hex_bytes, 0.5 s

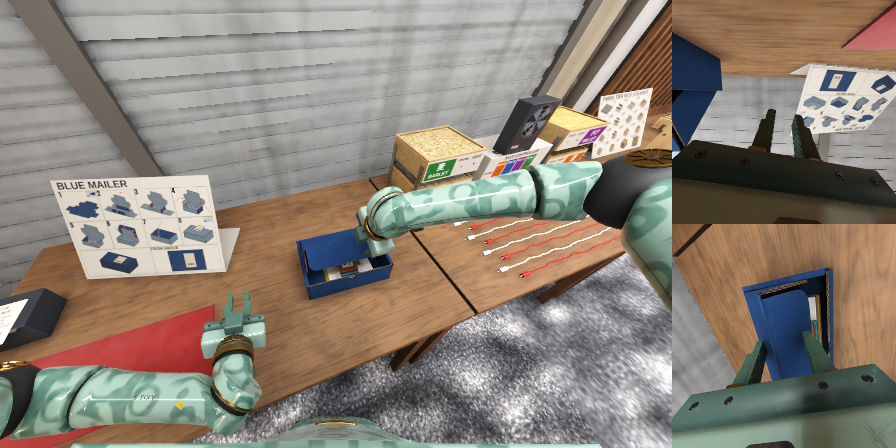R 77 461 383, -12 90 43, 29 44 -85, 51. L -229 502 239, -30 28 91, -95 -20 -25, 24. Base. Head 0 46. Camera 621, 0 72 70, 100 0 0

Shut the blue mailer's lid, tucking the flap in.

7DC9368F0ABC7F08148B7952DE9844810856BABC08800800800800800
